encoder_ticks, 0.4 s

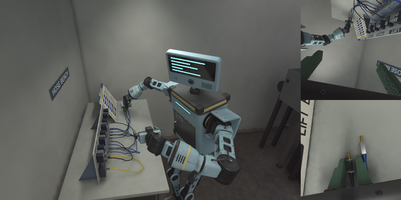R joints 82 83 -120 62 -107 41 -85, 261 -821 16, -2 -50 -87, -100 7 -2, 20. L joints 105 52 -81 98 -26 60 -63, 436 106 451, -15 -93 -33, 99 -15 0, 110. Torso joints 508. Base. Camera 761 833 1085, -38 -78 -49, -90 44 1
2980,2987,681,2755,829,2514,1084,20,3240,2644,1121,3165,1757,2732,1326,110,508,0,0,2048

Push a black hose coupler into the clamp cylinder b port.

2984,2992,683,2774,810,2524,1103,20,3240,2644,1121,3165,1757,2732,1326,110,508,0,0,2048
